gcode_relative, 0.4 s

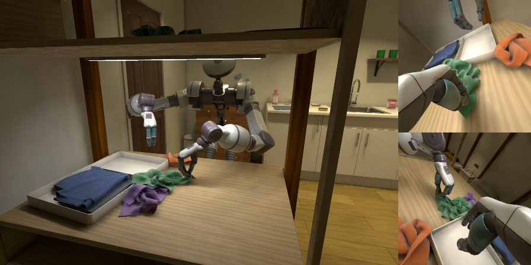R 729 -282 987, 0 0 -100, 91 41 1, 37, tips 22 29 153, 29 86 154, 6 87 154. L 835 -37 872, 0 0 -100, -32 95 0, 0, tips 22 -55 152, 28 -68 153, 5 -65 155. Base. Camera 1852 270 1383, -94 -23 -27, -24 97 0

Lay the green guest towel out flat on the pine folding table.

T1 G91 G1 X0.0 Y0.0 Z0.0 A0.0 B0.0 C0.0 S37.3
T2 G91 G1 X-12.4 Y38.4 Z2.9 A0.1 B-0.2 C11.4 S0.1
